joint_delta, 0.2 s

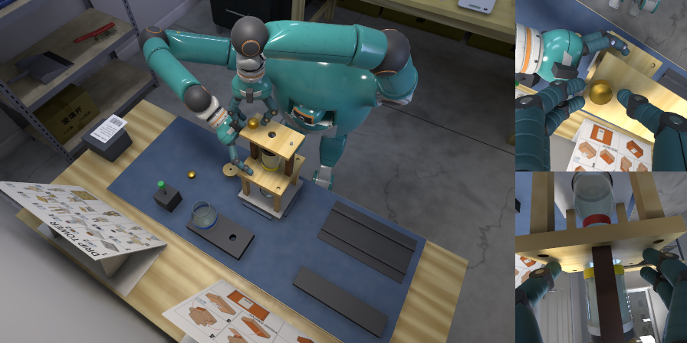R joints 124 93 -80 126 135 -43 -119, 434 -80 192, 9 78 -63, -98 18 8, 92, tips 0 -55 145, 12 54 147, -12 54 146. L joints 171 27 -103 60 -35 99 170, 429 -95 338, 1 -1 -100, -27 96 -1, 36, tips 0 27 145, 12 -26 147, -12 -26 147. Torso joints 359. Base. Camera 913 129 943, -48 -22 -85, -37 93 -3

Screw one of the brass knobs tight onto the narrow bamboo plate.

R497497494505489504503497t500502500i500496501m500500500 L499500500499499500498501t500500500i500500500m500499500 B500500500
